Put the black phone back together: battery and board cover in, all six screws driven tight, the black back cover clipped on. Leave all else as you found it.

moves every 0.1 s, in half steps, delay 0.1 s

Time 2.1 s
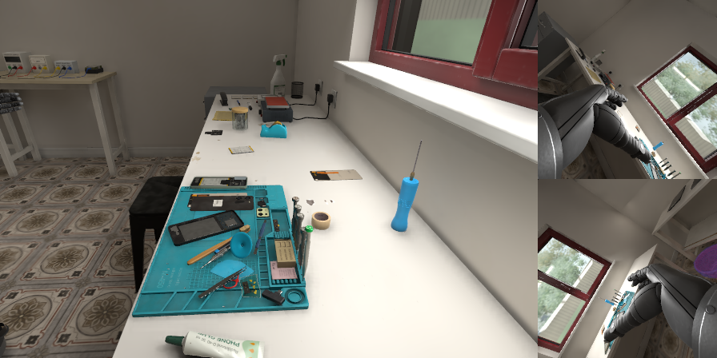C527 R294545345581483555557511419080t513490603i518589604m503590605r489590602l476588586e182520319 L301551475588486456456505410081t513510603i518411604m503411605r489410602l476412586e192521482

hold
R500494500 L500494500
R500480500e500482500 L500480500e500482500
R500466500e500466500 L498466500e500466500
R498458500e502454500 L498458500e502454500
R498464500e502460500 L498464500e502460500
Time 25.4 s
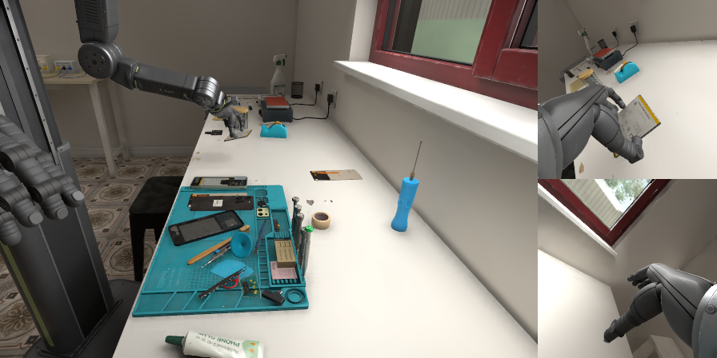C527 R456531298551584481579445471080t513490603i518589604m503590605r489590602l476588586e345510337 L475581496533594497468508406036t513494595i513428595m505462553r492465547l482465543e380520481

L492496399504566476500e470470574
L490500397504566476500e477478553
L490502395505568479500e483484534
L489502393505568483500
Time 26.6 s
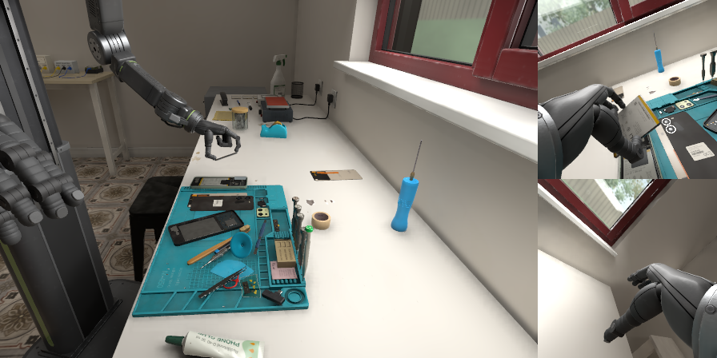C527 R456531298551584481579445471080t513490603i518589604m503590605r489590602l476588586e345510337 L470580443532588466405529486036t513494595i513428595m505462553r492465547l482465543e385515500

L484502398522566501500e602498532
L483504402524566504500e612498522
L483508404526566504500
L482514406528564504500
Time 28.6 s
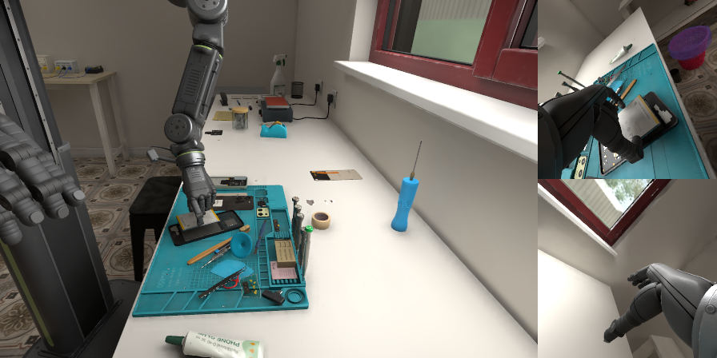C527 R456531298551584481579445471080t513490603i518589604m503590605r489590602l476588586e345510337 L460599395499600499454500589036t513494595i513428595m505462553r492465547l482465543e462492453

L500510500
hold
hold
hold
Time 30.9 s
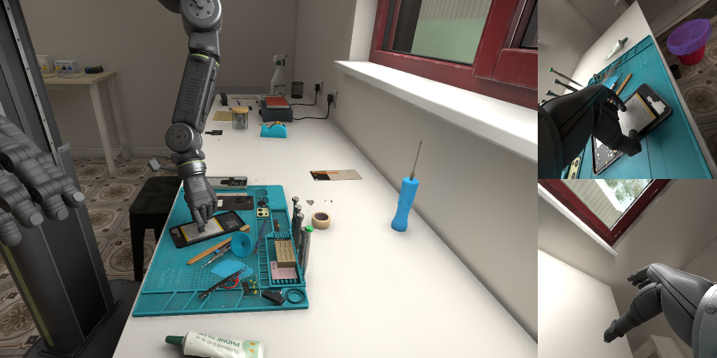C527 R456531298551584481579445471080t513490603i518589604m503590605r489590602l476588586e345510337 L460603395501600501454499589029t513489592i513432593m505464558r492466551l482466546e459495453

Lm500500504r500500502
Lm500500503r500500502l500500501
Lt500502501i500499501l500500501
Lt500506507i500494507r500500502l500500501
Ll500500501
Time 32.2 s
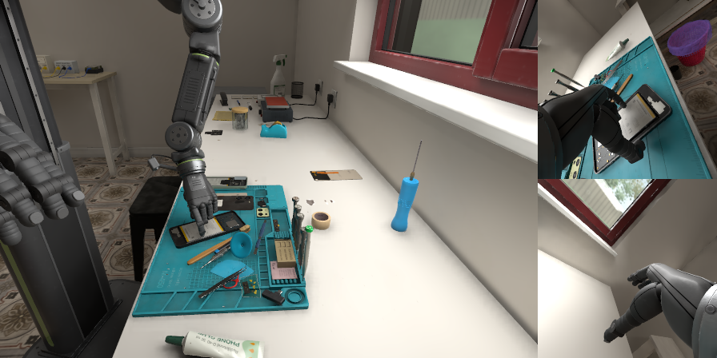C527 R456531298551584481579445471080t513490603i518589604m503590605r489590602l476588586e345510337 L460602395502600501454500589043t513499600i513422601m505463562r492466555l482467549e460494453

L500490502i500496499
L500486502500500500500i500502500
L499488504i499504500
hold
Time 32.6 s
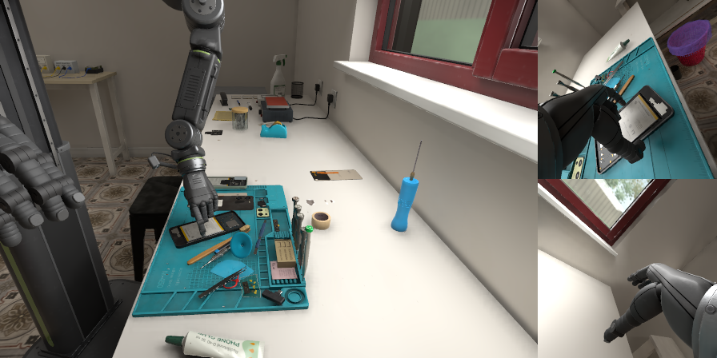C527 R456531298551584481579445471080t513490603i518589604m503590605r489590602l476588586e345510337 L461600395501600501454500589044t513499600i513420601m505463562r492466555l482467549e461492452

hold
Li500501500
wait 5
L500496502
hold
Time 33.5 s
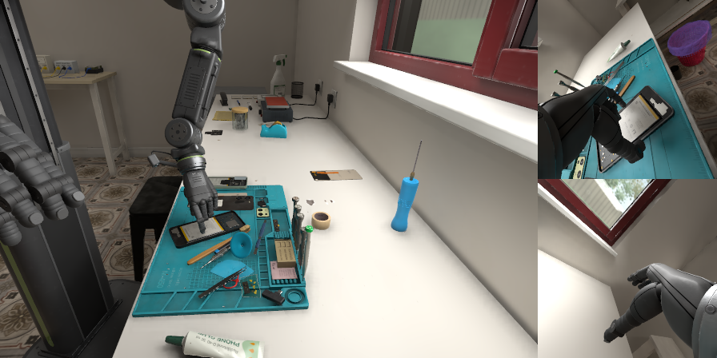C527 R456531298551584481579445471080t513490603i518589604m503590605r489590602l476588586e345510337 L460600395501600501454500589043t513499600i512423600m505463562r492466555l482467549e461492452

hold
hold
L500498500498500500500t500499499i500501499
L505500497498498502500t500494493i500507492
L507502495498494502500t501488491i501512491
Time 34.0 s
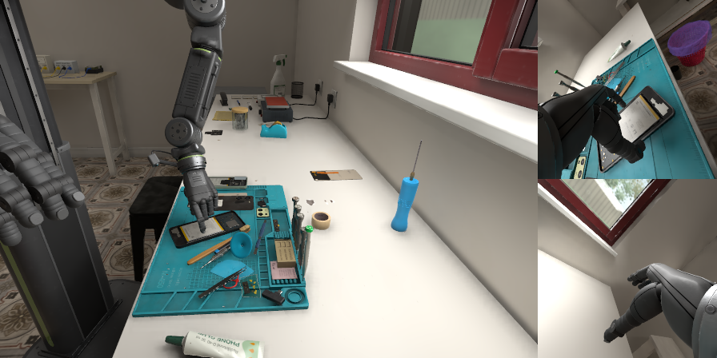C527 R456531298551584481579445471080t513490603i518589604m503590605r489590602l476588586e345510337 L461599395501600500454500589042t513498599i513423600m505463562r492466555l482467549e462492453

L509502495498492502500t501489493i501511493e495502491
L507504495498494502500t501491496i501509497e495504491
L505506497498496502500i500503500e495504491
L502508498t500496500i500503500e495506495
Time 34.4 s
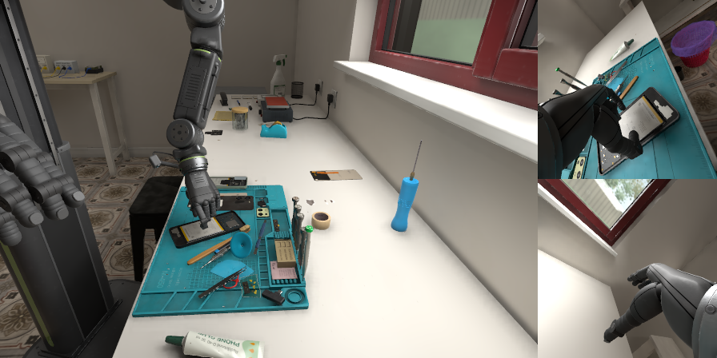C527 R456531298551584481579445471080t513490603i518589604m503590605r489590602l476588586e345510337 L462600394500600499451501587023t514485591i514437591m505463562r492466555l482467549e461492451

L500508500500498500500t500498500i500502500e493508495
L500508500
L500510500t499502500
L498510500t500496499i501506498m500500499r500500499
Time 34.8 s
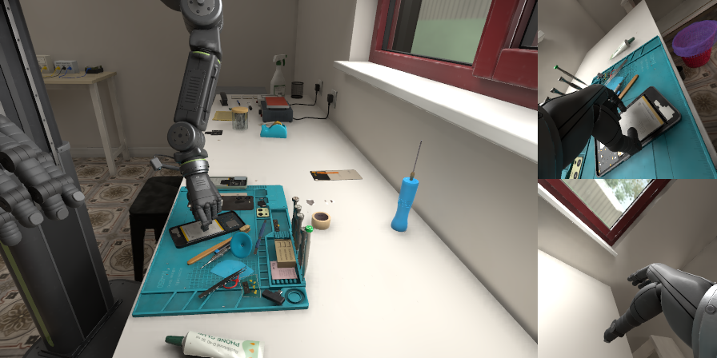C527 R456531298551584481579445471080t513490603i518589604m503590605r489590602l476588586e345510337 L462602393500600499450501587019t514483591i514439592m505463562r492466555l482467549e460494451

L498510502t500499500i500500499m499500500r500500501
L498506502502500500500i500499500m499500500
Lm500500501r500500501
hold
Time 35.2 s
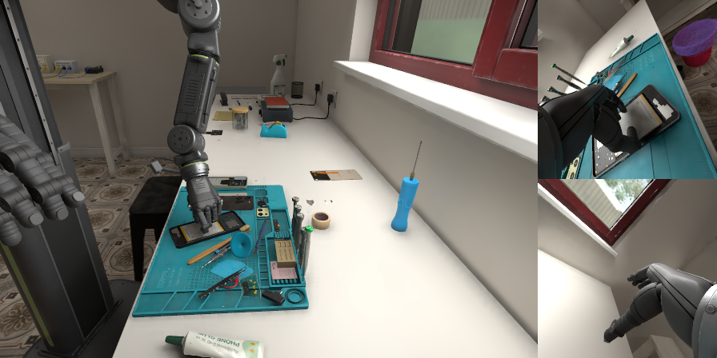C527 R456531298551584481579445471080t513490603i518589604m503590605r489590602l476588586e345510337 L462603393500600500450500587017t514481591i514440591m505463562r492466556l482467550e459495450

hold
hold
L500502502
L500508502
L500514502
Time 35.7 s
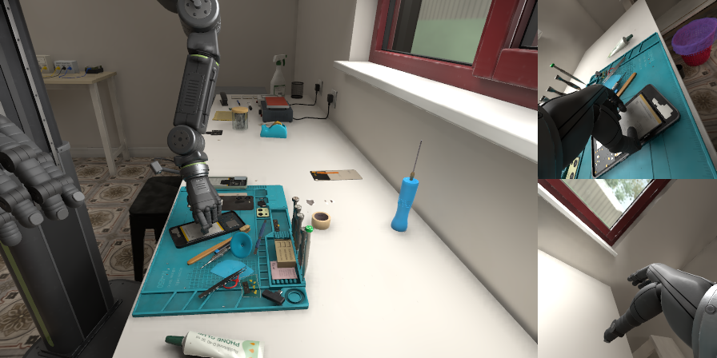C527 R456531298551584481579445471080t513490603i518589604m503590605r489590602l476588586e345510337 L462603393500600500450500587018t514482591i514439591m505463563r492466556l482467550e458495450

L500516502
L498518502
L498520502
L498516502i499499502
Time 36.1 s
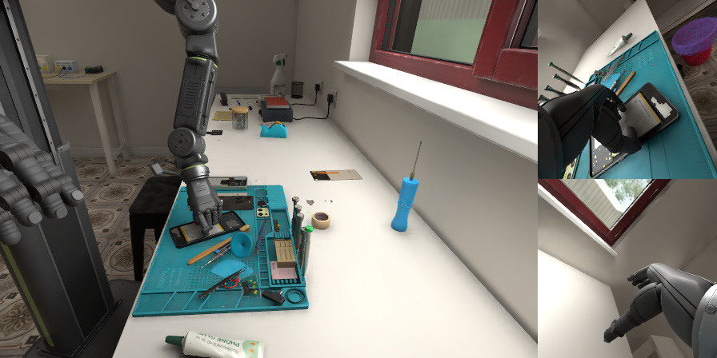C527 R456531298551584481578445471080t513490603i518589604m503590605r489590602l476588586e345510337 L462605393500600500450500587018t514482590i514440590m505463563r492466556l482467550e457496450

hold
Lt500498501i500502502m500500499r500500499
Lt501493500i501506500m500500497r500500497l500500498
Lt501488498i501510498
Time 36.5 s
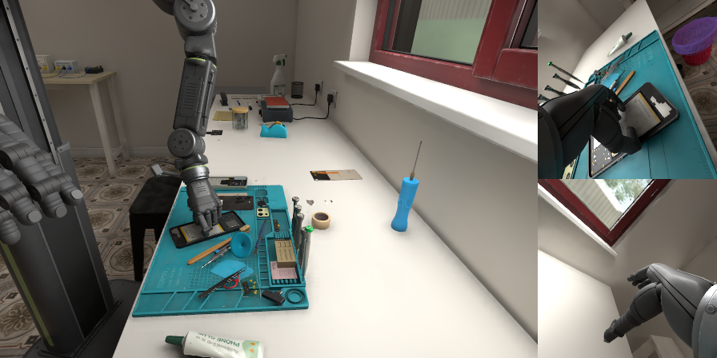C527 R456531298551584481578445471080t513490603i518589604m503590605r489590602l476588586e345510337 L462605393500600500450500587017t514481589i514440589m505463562r492466555l482467550e457497450

Lm500500497l501500498
Lt501492500i500505500m500500497r500500498l501499498
Lt501499502i500500502r500500498
L500498502t500504503i499497503m500500497r500500498l500500498
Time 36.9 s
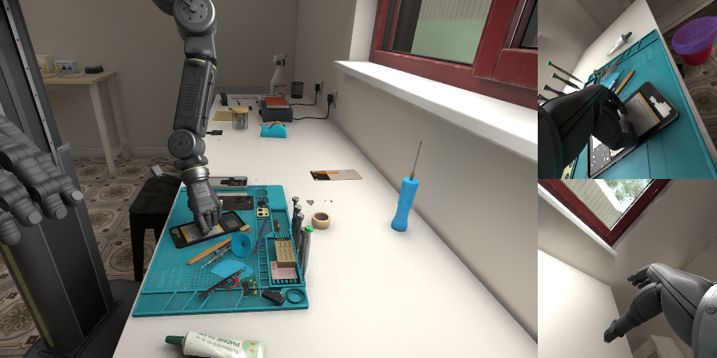C527 R456531298551584481578445471080t513490603i518589604m503590605r489590602l476588586e345510337 L463605393500600500450500587005t514473587i515447587m505463558r492466552l482466547e457497450

L499490504t500505503i499496503r500500498l500500498
L499478508t500506502i499495503m500500498
L494460523497498495500r499499499
L491442543495494493500t500503501i499497501m500500501l500500501
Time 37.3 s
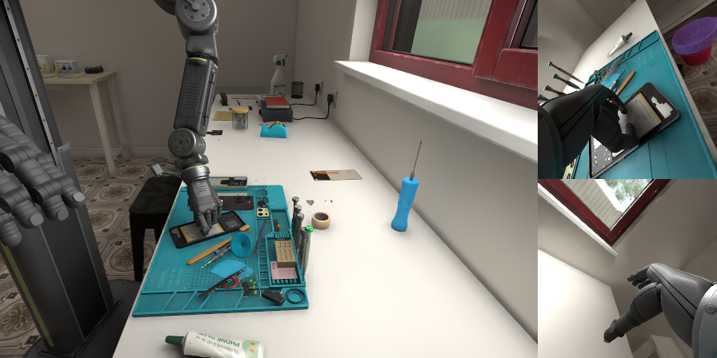C527 R456532298551584481579446471080t513490603i518589604m503590605r489590602l476588586e345510337 L463604393500600500450500587012t514478590i514443591m505463556r492466550l482466545e459494451

L484432578496484487500t500504501i499496501m500500502r500500501e541464587
L478430614493478481500t500509502i499492501m500500505l501502502e522484641
L473432644492472474500t499511501i499489500m500500505r500502503l501502503e490508693
L473432660490470472500t499509501i499491500m500500505e453520721
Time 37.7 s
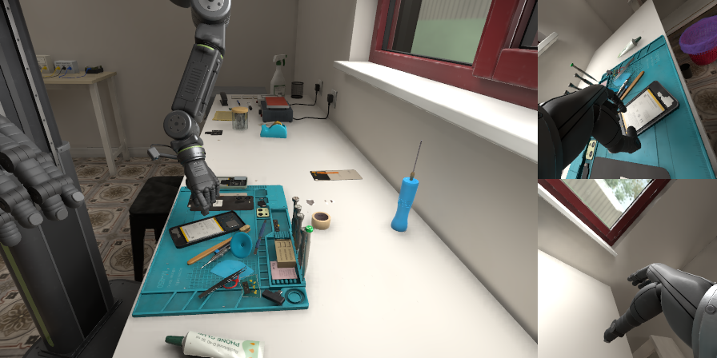C527 R456531298551584481579445471080t513490603i518589604m503590605r489590602l476588586e345510337 L461594406507600498444506582021t514484591i513437592m505464559r492466551l482467546e464491470

L474432666489468470500r500500502e417518728
L475434668489468470500m500500501r500500502l500500501e390508720
L475434670489468468500e376492697
L475436672489468468500r500500501
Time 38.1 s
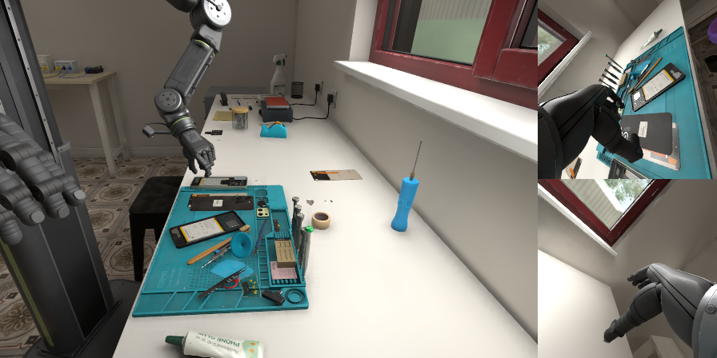C527 R456531298551584481579445471080t513490603i518589604m503590605r489590602l476588586e345510337 L457583431523597494432520571032t513491592i513430592m505464562r492467554l483468549e450493505

L475438672489468468500r500499501l500499501e391456639
L473442672491468470500e401448616
L471454672500466474500e404450596
L471468672512464478500l500500501e411452577
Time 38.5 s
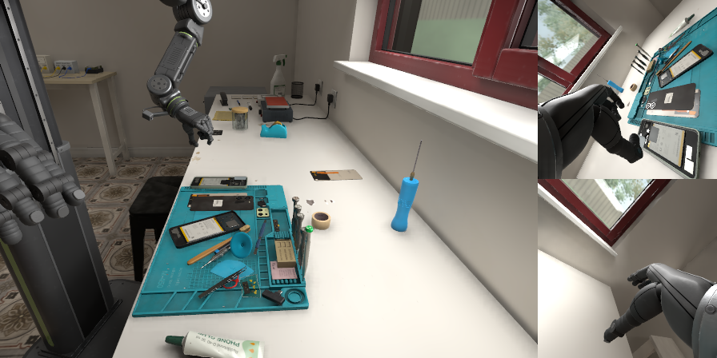C527 R456531298551584481579445471080t513490603i518589604m503590605r489590602l476588586e345510337 L454573458539592495425535557032t513491592i513430592m505464562r492466555l482467550e434485525

L471484672523462481500e418460558
L473492674529460484500e424464547
L473496674528460488500e431464540
L474496676525460494500e438458537
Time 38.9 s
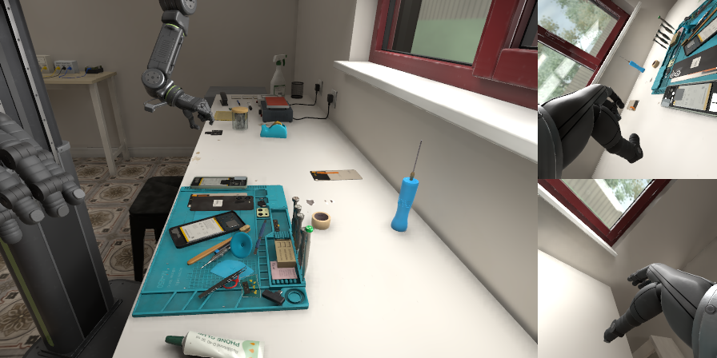C527 R456531298551584481579445471080t513490603i518589604m503590605r489590602l476588586e345510337 L450570487547587514419538544032t513491592i513430592m505464562r492466555l482467550e421479534

L474492676520462501500e456446534
L476488676515464508500e473436530
L478484677512464514500
L478480675510464516500
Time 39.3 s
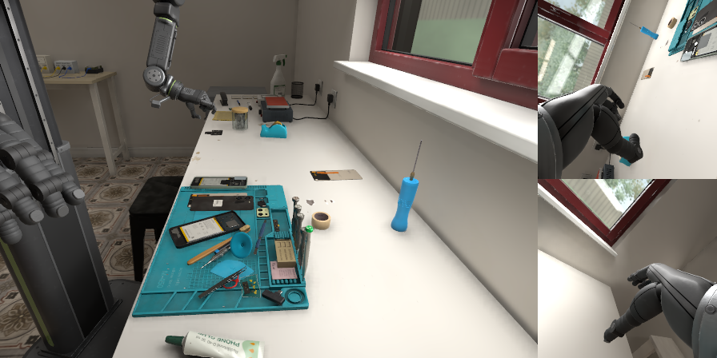C527 R456531298551584481578445471080t513490603i518589604m503590605r489590602l476588586e345510337 L447569515542585532411533530032t513491592i513430592m505464562r492466555l482467550e416470540

L478474675503466517500
L479466673497468518500
L479458671491468519500
L480456663489470519500
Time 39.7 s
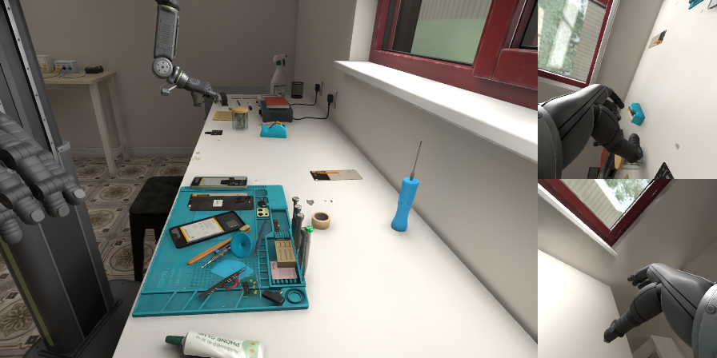C527 R456531298551584481579445471080t513490603i518589604m503590605r489590602l476588586e345510337 L443565543527588539404524514032t513491592i513430592m505464562r492466555l482467550e416457542

L481458643489472517500
L485464619492478513500
L488472589494482509500
L492480562497488508500
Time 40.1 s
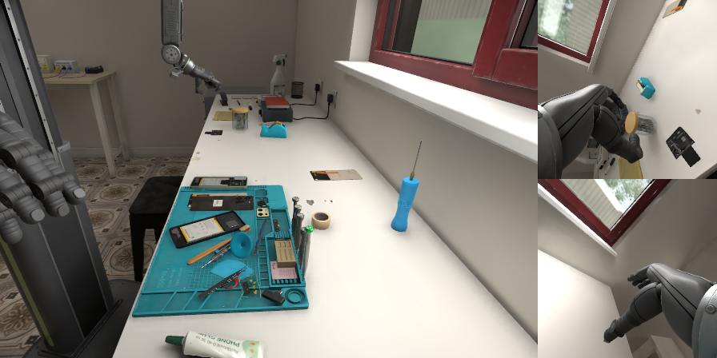C527 R456531298551584481579445471080t513490603i518589604m503590605r489590602l476588586e345510337 L440559566514592536401515499032t513491592i513430592m505464562r492466555l482467550e417448543

L495488534
L498492516
hold
L498498500
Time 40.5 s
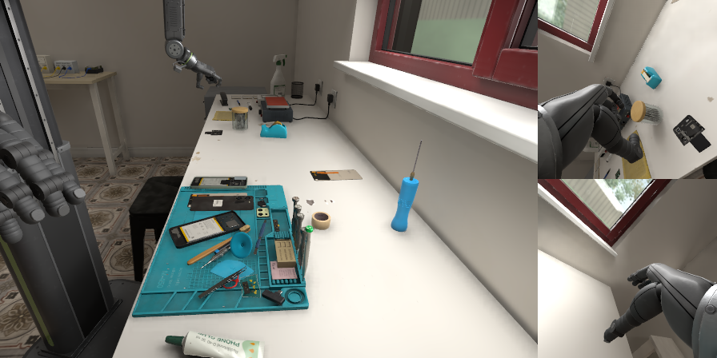C527 R456531298551584481579445471080t513490603i518589604m503590605r489590602l476588586e345510337 L440557572510593535401513494032t513491592i513430592m505464562r492466555l482467550e417447543

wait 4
L501500496
hold
hold
hold
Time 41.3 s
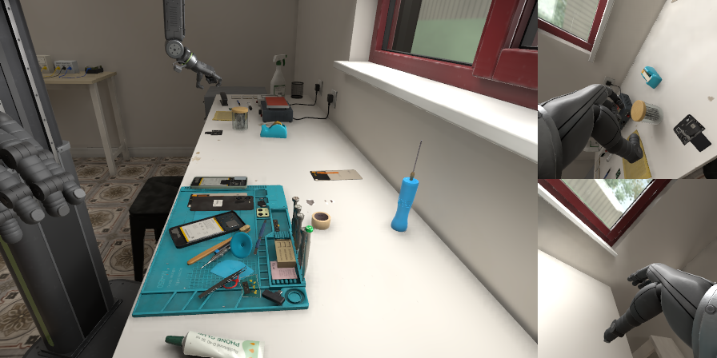C527 R456531298551584481579445471080t513490603i518589604m503590605r489590602l476588586e345510337 L440557572510593536401513494032t513491592i513430592m505464562r492466555l482467550e417447543

L498500498
R498508498e500508500 L498508498e498508500
R498522498e500522500 L498522498e498522500
R498540498e500540500 L498538498e498540500
R500558500e500552500 L498554500e500556500
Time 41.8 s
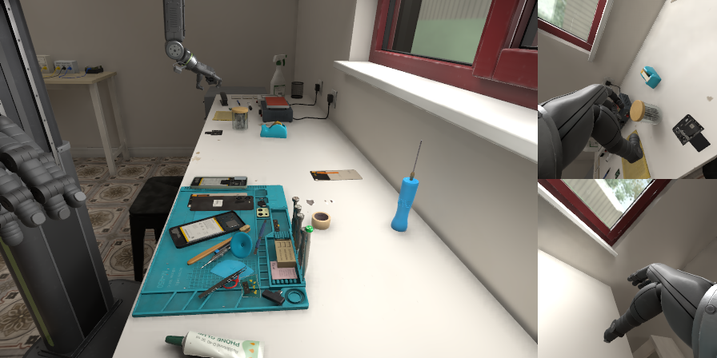C527 R456533298551584481579445471080t513490603i518589604m503590605r489590602l476588586e345513337 L440560572510593536401513494032t513491592i513430592m505464562r492466555l482467550e417450543

R500568500e500558502 L500566500e500566500
R500566498e500558502 L500564500e500566500
R498560498e500556500 L500558500e500560500
R498558498e500556500 L498554498e500556500
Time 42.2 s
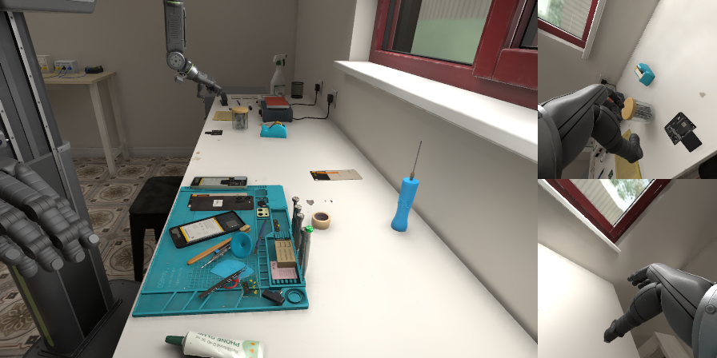C527 R456543298551584481578445471080t513490603i518589604m503590605r489590602l476588586e345522337 L440570572510593536401513494032t513491592i513430592m505464562r492466555l482467550e417461543

R498556498e500556500 L498554498e500556500
R498558498e500556500 L498556498e500556500
R500556498e500556500 L498554498e500556500
R500550500e500556500 L500550498e500550500
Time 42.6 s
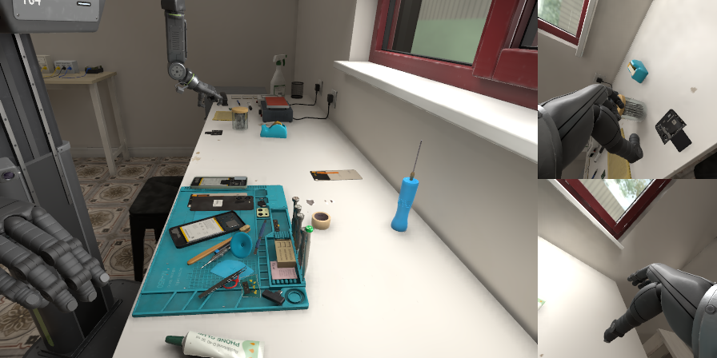C527 R456553298551584481578445471080t513490603i518589604m503590605r489590602l476588586e345531337 L440579572510593536401513494032t513491592i513430592m505464562r492466555l482467550e417470543

R500538500e500552498 L500538498e500538500
hold
R498510498 L498508500
hold
